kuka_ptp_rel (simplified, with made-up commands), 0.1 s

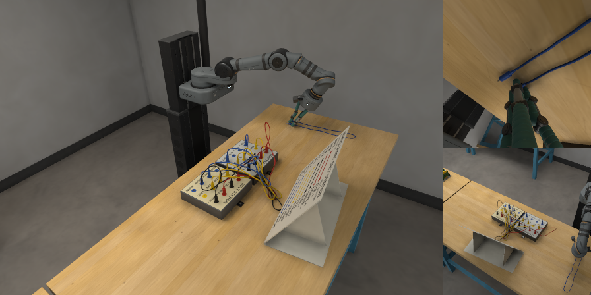R joints -7 -6 68 49 -141 -110 132, 566 119 19, -47 -5 -88, 88 10 -47, 14. Torso joints 764. Base. Camera 1163 -1201 832, -53 64 -56, 79 61 -5

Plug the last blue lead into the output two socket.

PTP_REL {A1 0.43, A2 -0.46, A3 -0.94, A4 1.40, A5 -0.39, A6 1.28, A7 -0.82}
GRIP(0.1)
